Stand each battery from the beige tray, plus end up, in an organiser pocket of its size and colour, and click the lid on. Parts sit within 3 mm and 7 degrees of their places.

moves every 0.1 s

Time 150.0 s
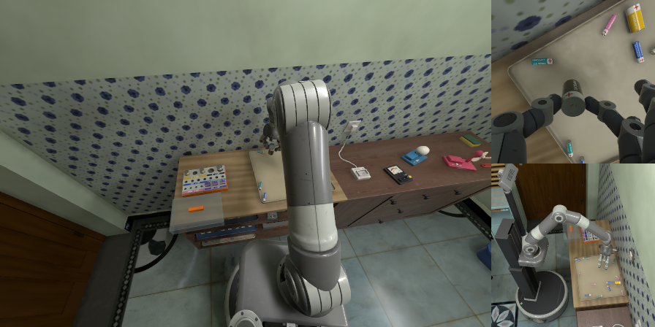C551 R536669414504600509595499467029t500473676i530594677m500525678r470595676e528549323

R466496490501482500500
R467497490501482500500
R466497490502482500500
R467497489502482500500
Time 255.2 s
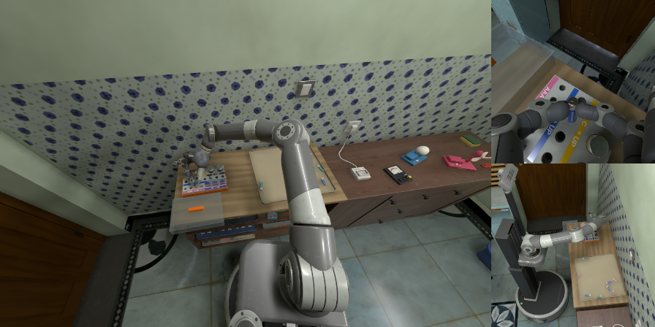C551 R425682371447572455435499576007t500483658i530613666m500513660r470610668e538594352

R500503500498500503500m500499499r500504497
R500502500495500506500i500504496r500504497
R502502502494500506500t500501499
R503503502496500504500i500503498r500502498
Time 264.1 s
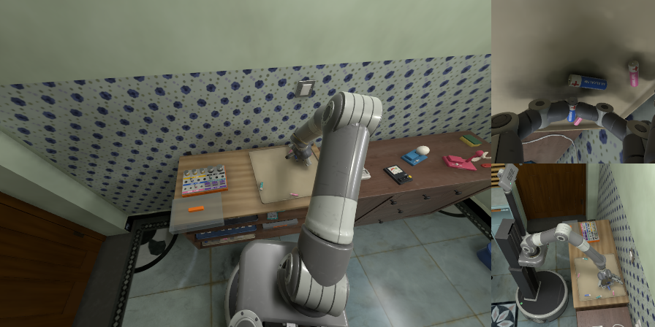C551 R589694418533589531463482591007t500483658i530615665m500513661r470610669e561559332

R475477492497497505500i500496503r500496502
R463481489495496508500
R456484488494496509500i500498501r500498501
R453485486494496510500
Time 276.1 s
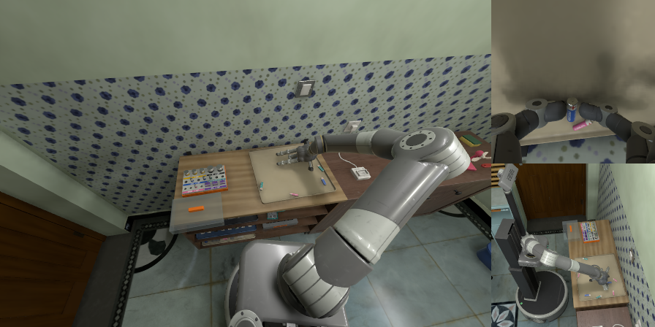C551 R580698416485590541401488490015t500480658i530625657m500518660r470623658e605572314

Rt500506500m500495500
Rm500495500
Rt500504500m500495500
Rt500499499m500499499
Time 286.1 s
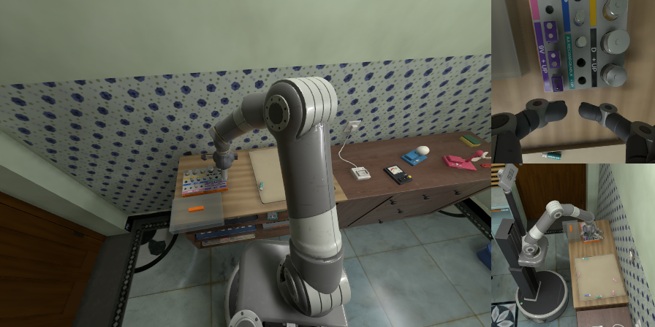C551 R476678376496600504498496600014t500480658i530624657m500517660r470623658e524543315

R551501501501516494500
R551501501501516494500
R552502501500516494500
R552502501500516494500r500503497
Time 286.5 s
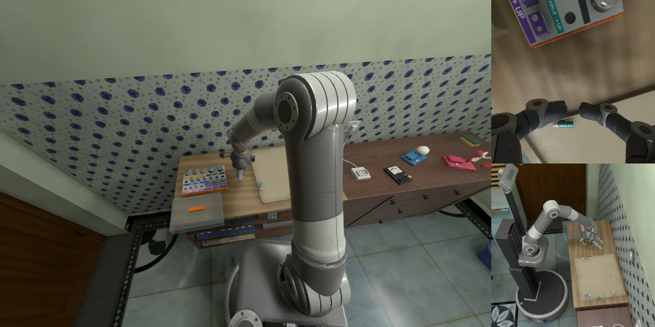C551 R499678377505600505522494597014t500480658i530624657m500517660r470623659e528539311

R552502502500516494500
R551502501499516494500
R551503502499517494500e509501504
R552503502499517494500
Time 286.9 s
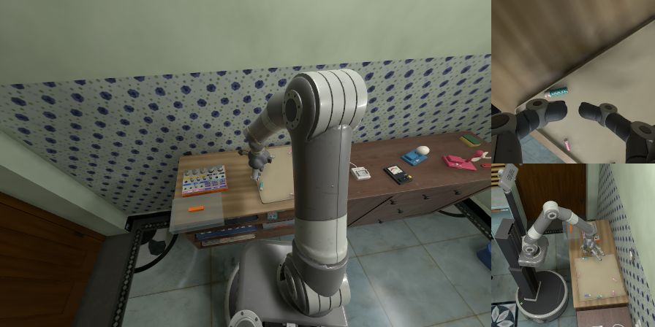C551 R522679377514599502546492588014t500480658i530624657m500517660r470622659e531539311

R553503502498516494500
R552504501498516494500
R551505502498516494500
R551504502498516494500
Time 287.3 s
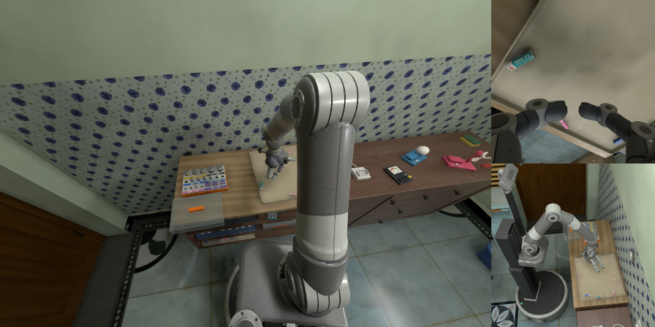C551 R546681378522597494566489575014t500480658i530624657m500517660r470622659e535541315

R552504502497517494500
R552505502497517495500
R553506502497516495500
R552505502497516495500
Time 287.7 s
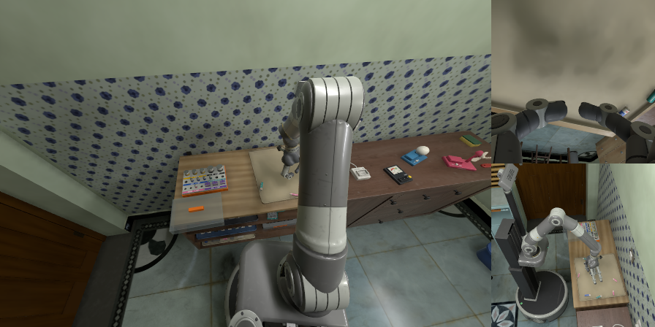C551 R569683379526595483582487556014t500480658i530624657m500517660r470622659e540546322

R552505502496517496500
R553505502496517496500
R553506502496516496500
R551506502496516496500
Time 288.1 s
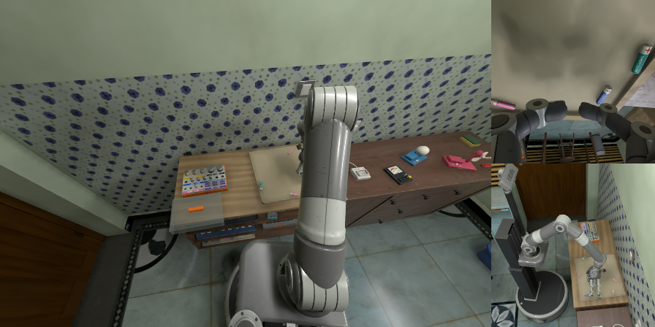C551 R592685379526592470593485534014t500480658i530624657m500517660r470622659e547556331

R550505502496516497500e526527518
R541508502496513498500e524525515
R526512500498507498500
R511510500499503499500
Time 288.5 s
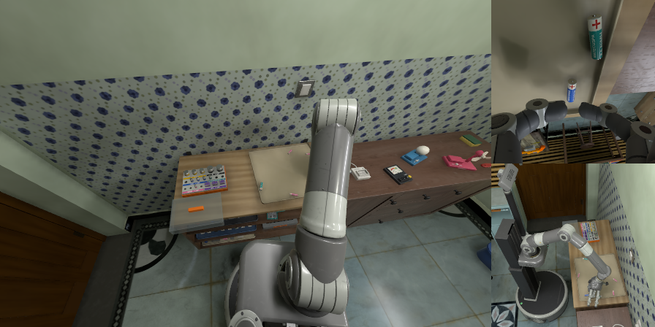C551 R608688379522589461597483517014t500480658i530624657m500517660r470622659e556566338

R502504500500501499500
hold
hold
hold
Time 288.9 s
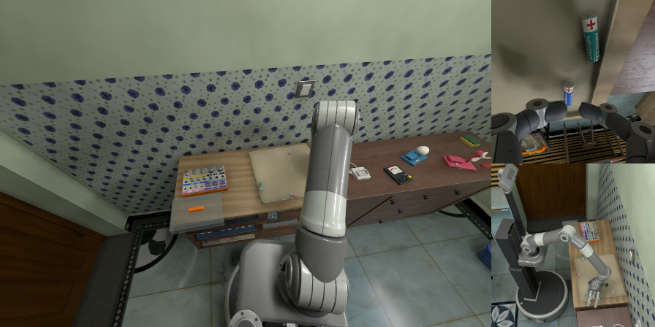C551 R610690379522589460597482515014t500480658i530624657m500517660r470622659e557568339

R500500501
R500504500
R500512500500501500500
R500515500
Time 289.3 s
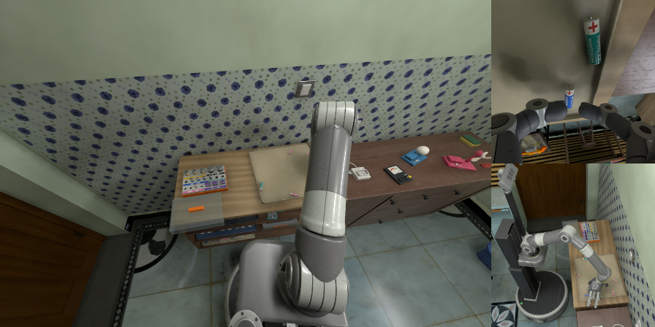C551 R610693380522589460597482515014t500480658i530624657m500517660r470622659e558569340

R500512501
R499509500
R499508500
R500506500
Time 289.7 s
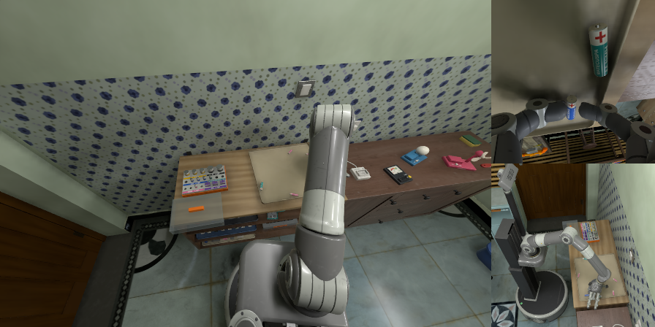C551 R610697380522589460597482514014t500480658i530624657m500517660r470622659e558572342

hold
hold
Rt500504500m500495500r500502498
Rt500505500
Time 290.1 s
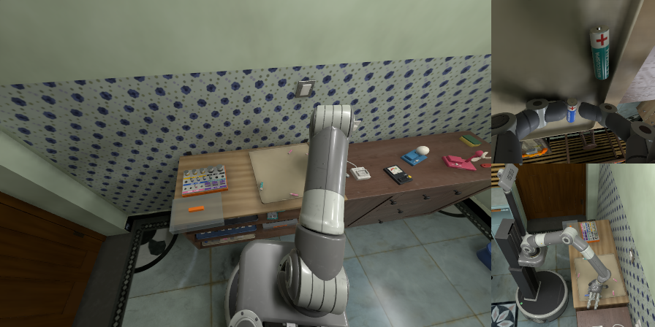C551 R610698380522589460597482514014t500480658i530624657m500517660r470622659e558572342

Rm500494500
Rt500504500m500494499
Rt500500499i500499501m500497498r500502498
Ri500496504r500501499
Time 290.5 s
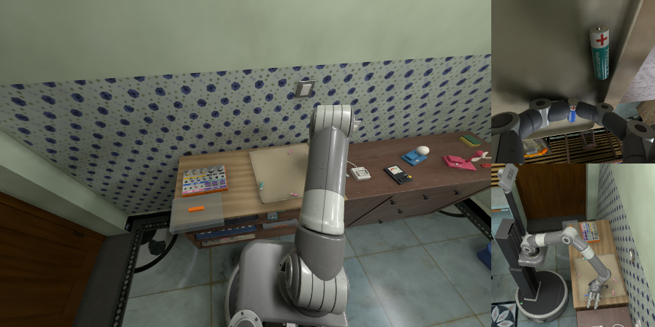C551 R610698380522589460597482514007t500483659i530624657m500513661r470621660e558572342

Ri500494505r500499500
Ri500495504m500499499
hold
Ri500497502r500503497
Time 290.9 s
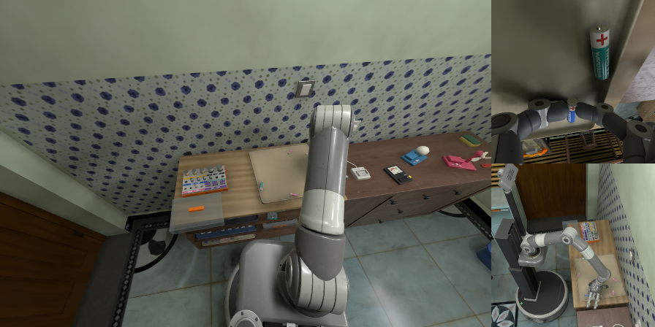C551 R610698380522589460597482514007t500483658i530618662m500513660r470615665e558572342

hold
Rt500502499i500497502m500497499r500504497
R500499500t500503499i500495503m500496498r500503498
R499497500i500494505r500501499
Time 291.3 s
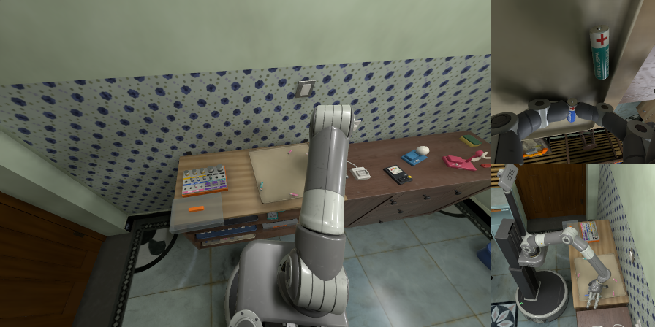C551 R610698380522589460597482514007t500483658i530613665m500513660r470617664e558572342

R492490499501498501500i500494504r500499501
R482483499503496501500i500494504r500498501
R467482498506493502500r500497502
R455486497507490503500i500497502r500497502
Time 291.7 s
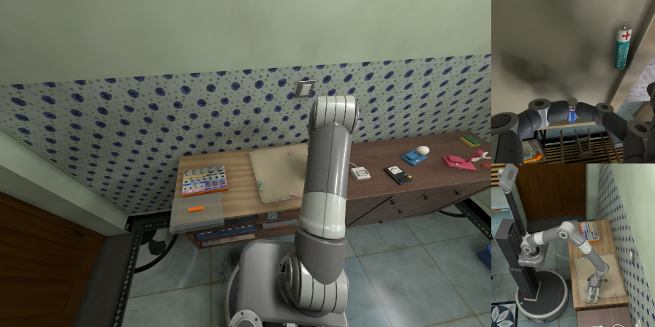C551 R602692379523591466597483520007t500483658i530608669m500513660r470614666e554563337

R450487497508489503500r500495503
R449488497508489503500
R450488497508489504500r500496503
R450488497507489505500r500496503
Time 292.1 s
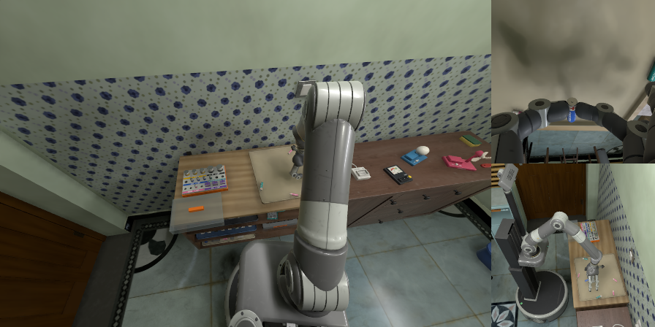C551 R580687378523596482593484534007t500483658i530606671m500513660r470609669e544550326

R451488497507489505500
R450488497507489506500r500499500
R451488497507489506500
R451489497507489506500
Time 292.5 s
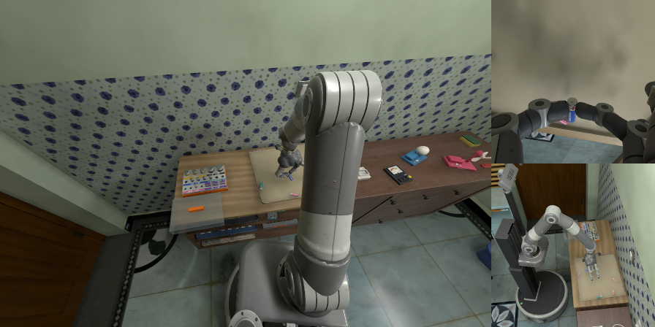C551 R555681377516599498586487550007t500483658i530606671m500513660r470607670e539540314

R450489497507489506500r500499501
R450490497507489507500
R450491497506489507500
R451491497506489507500
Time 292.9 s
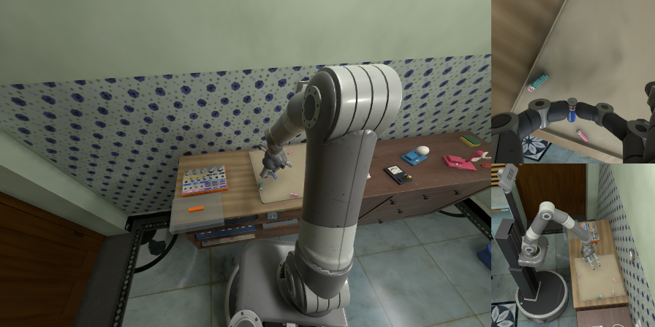C551 R532677376506599510577489563007t500483658i530606671m500513660r470606671e536535305

R450492498506489508500r500501499
R450493498505489508500e503495490
R451494498505489508500e503497493
R451494498505489508500t500503498r500499500e501498495
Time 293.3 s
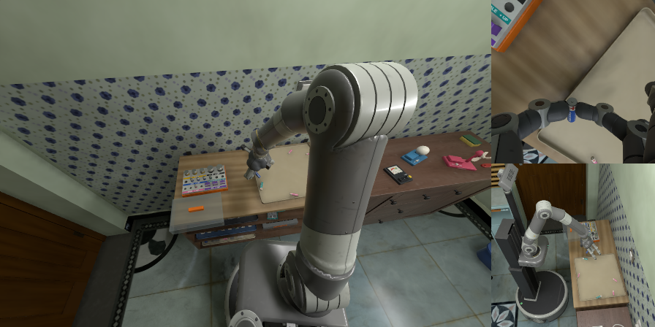C551 R510674375493598518566491574007t500483658i530606671m500513660r470607670e536532300

R450494497505489509500e501499499
R450495497505490509500e503500502
R450497498504490509500e503503506
R450497499504489509500e504505510
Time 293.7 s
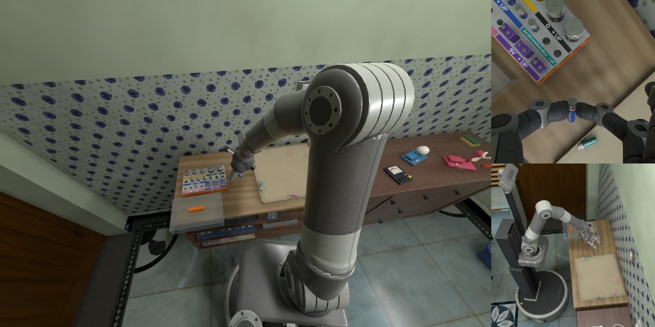C551 R487672374478595523554493584007t500483658i530606671m500513660r470605671e535533301

R450497499503489509500
R450498498503489510500
R450499499503489510500
R450500499503489510500
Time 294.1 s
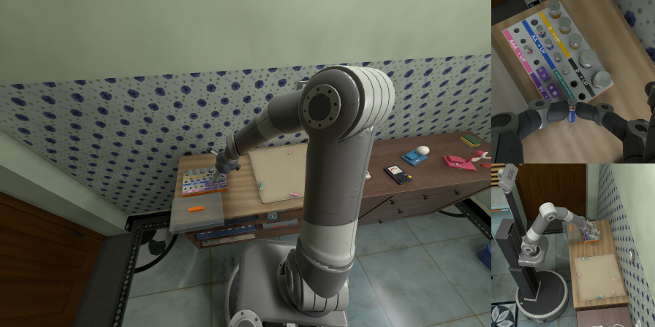C551 R465671373462590522540495592007t500483658i530606671m500513660r470605671e537536307

R450500499502490510500
R450500499502490510500
R450500499501489511500
R449500499501489511500
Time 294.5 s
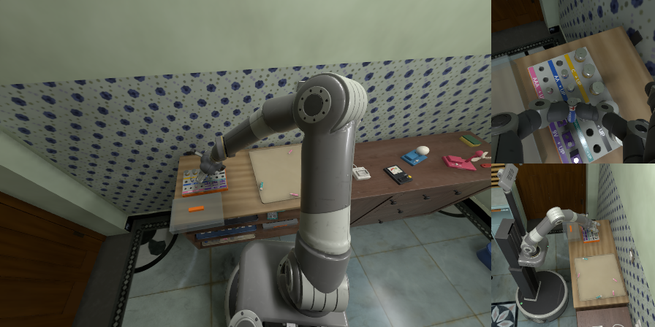C551 R442671372446583516525497597007t500483658i530606671m500513660r470605671e538544319

R450500500501490510500
R450501499500490510500
R453507500500491510500
R461513501500492509500
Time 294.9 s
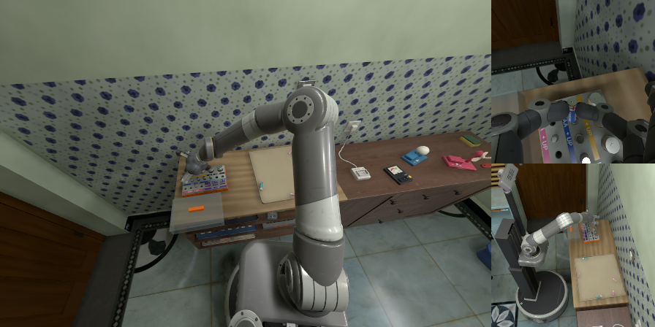C551 R420672372434574508511499599007t500483658i530606671m500513660r470605671e537557333

R476518500500495506500
R492520500
R500513500
hold
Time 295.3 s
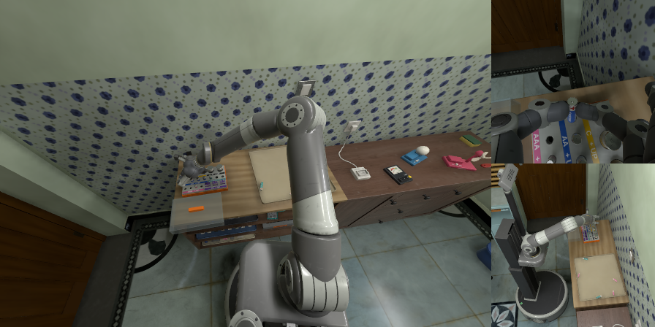C551 R416678371431572506508500600007t500483658i530606671m500513660r470605671e536567340

hold
hold
R500504501
R500507501i500501499m500497499r500502499
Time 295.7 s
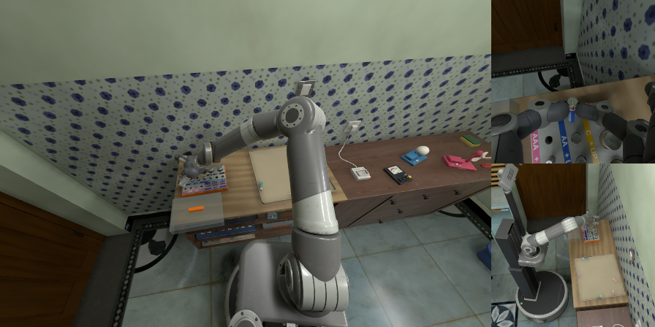C551 R416680372431572506508500600007t500483658i530606671m500513660r470605671e537568341

R500508501t500502499i500503498r500504498
R500507501i500505497m500498499r500505497
R500506500i500506496r500505497
R500505500i500505497r500505497
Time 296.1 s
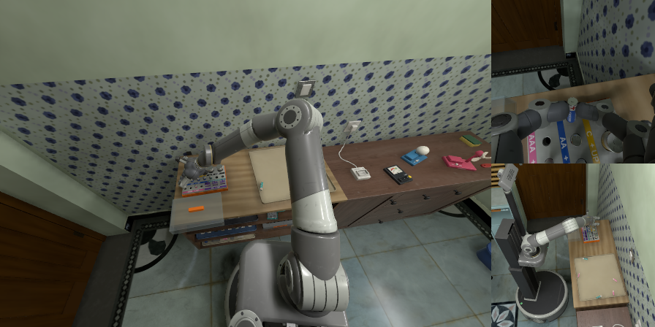C551 R416682372431572506508500600007t500483658i530610668m500513661r470610668e536570342

R500504500501500504500t500501499i500505497r500505497
R500502500501500508500i500504497r500504497
R503502500500500508500
R504503500500500505500i500502498r500502498
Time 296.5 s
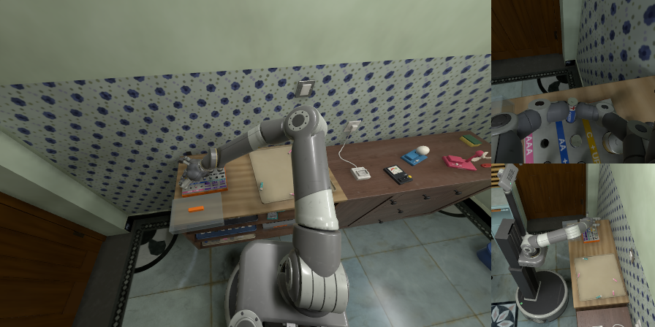C551 R416684372425565506508500600007t500483658i530615664m500513660r470615665e543578346

R503502498500500497500
R503501499499500488500
R503499499499500484500r500501499
R503498500499500483500i500501500r500501499
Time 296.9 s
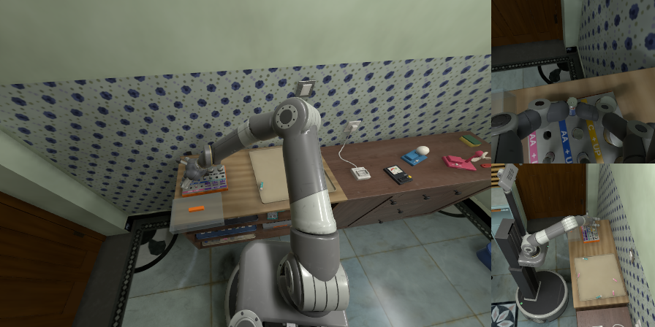C551 R418685372436577505508500600007t500483658i530617663m500513660r470616663e534568341

R503498501499500483500
R502498500499500483500
R502499499499500483500i500502498r500501500
R502499500499500483500
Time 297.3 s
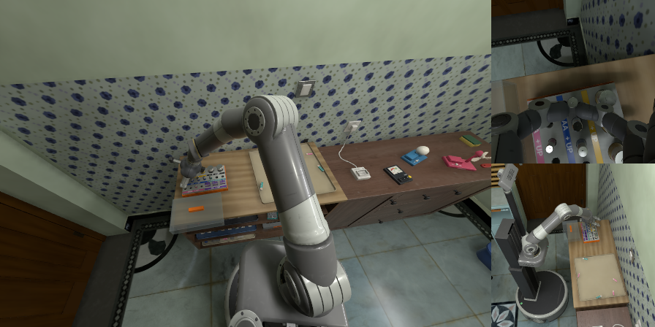C551 R420685371457590503508500600007t500483658i530618663m500513660r470618662e514558328

R501502500499500484500
R499504500499500484500
R498506500499500485500
R498506500500500486500
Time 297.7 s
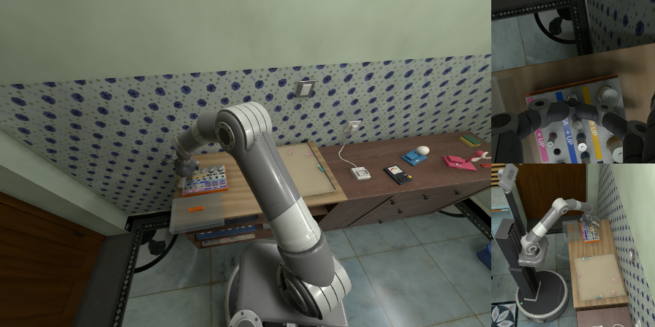C551 R420687371475597502508500600007t500483657i530616664m500513660r470618663e499559322

R499504500500500491500
hold
R501500500
hold
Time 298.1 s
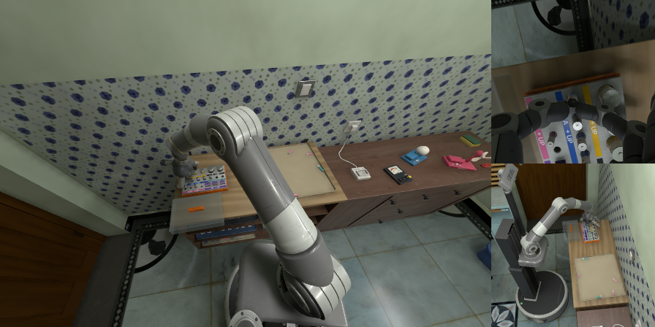C551 R420688371483598501508500600007t500483657i530616664m500513660r470618663e494561320

hold
hold
R501499500
R502499500
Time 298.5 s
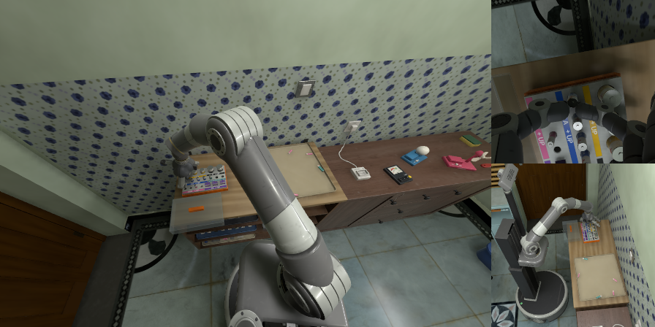C551 R420688371483598502508500600007t500483657i530616664m500513660r470618663e494561320

hold
hold
hold
Ri500502498m500499500
Rt500500499i500501500m500499500
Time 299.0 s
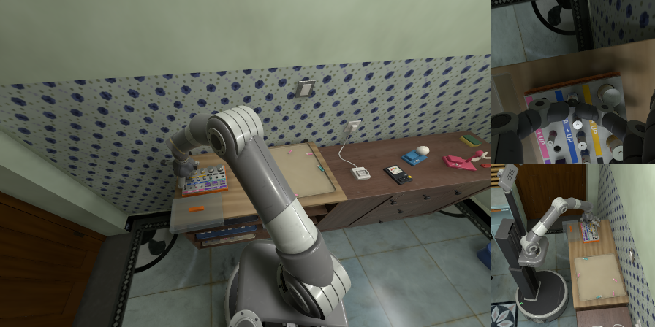C551 R420688371483598502508500600007t500483657i530616665m500513660r470618663e494561320

Rt500498500m500502500
Rt500497500i500501499m500503500
Rt500498501i500502499m500504500r500501499
Ri500505496r500504497
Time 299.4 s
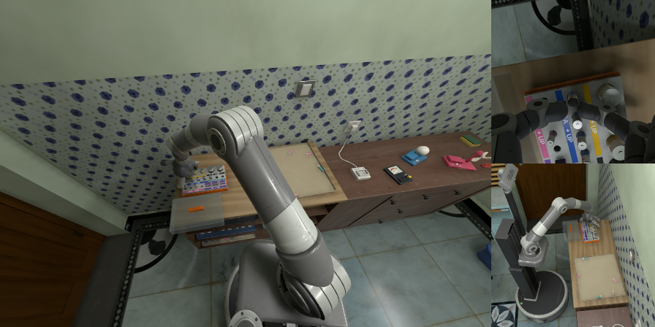C551 R420688371483598502508500600012t500481658i530618663m500516661r470618662e494561320

R500493500i500506495r500505496
R500482500r500505496e506492497
R510476501501504500500i500505496e512485493
R528478504500511500500i500504497
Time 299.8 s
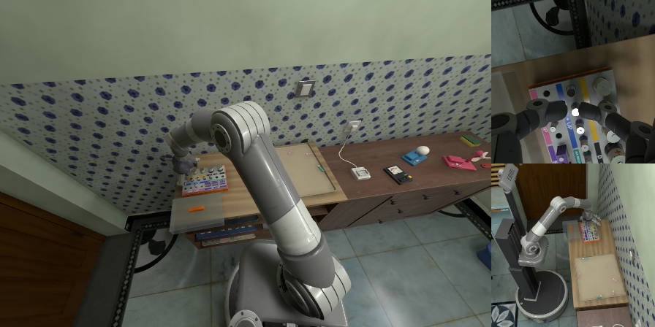C551 R424680372483598503512499599013t500481658i530623659m500517661r470623658e497557318

R541484505500515500500t500492500m500508499r500501499
R546493506500518500500t500484500m500516499
R548499506500519500500t500483501i500501499m500516500
R548501506500518499500r500502498
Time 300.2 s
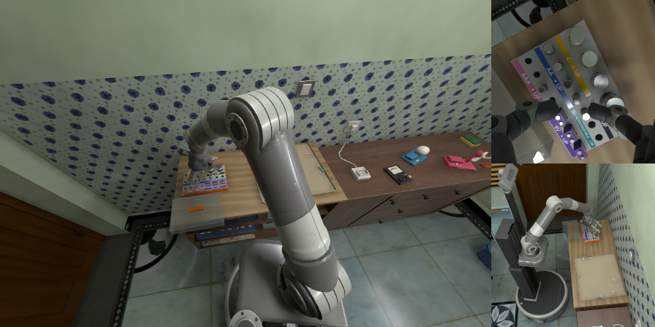C551 R441677375483598508536499593038t500469658i530623658m500530660r470623659e506548313

R548500506500518499500t500494501
R548500507500519500500i500502498
R549500507501519500500t500499500r500503497
R548501506501519499500t500500499
